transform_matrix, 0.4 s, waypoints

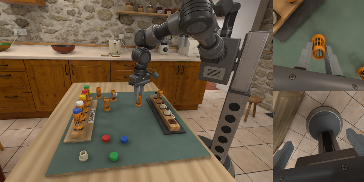R 317 14 1144, 0 0 -100, 0 -100 0, 110. L 321 589 909, 0 0 -100, 17 98 0, 25. Base. Camera -49 1160 1222, 52 -76 -38, -82 -58 5
right matrix: 1.000 -0.001 0.000 0.317 -0.001 -1.000 0.000 0.014 0.000 0.000 -1.000 1.144; gripper: 0.110
left matrix: -0.985 0.173 0.000 0.321 0.173 0.985 0.000 0.589 0.000 0.000 -1.000 0.909; gripper: 0.025
base: 0.000 0.000 0.000

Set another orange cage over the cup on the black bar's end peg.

left matrix: -0.985 0.174 0.000 0.315 0.174 0.985 0.000 0.581 0.000 0.000 -1.000 0.930; gripper: 0.022
